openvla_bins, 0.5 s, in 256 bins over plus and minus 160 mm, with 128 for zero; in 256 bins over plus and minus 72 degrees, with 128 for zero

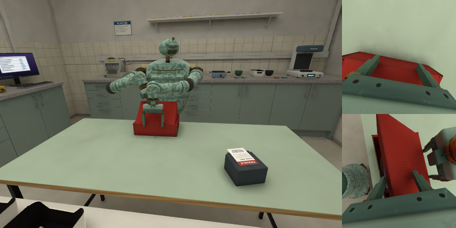R -118 -51 1102, 42 91 0, -13 6 -99, 70. L -106 62 985, -1 98 19, -99 -4 12, 100. Base. Camera 487, -2 -94 -35

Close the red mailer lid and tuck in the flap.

128 144 136 121 128 129 161 128 128 128 128 128 128 231 128 128 128
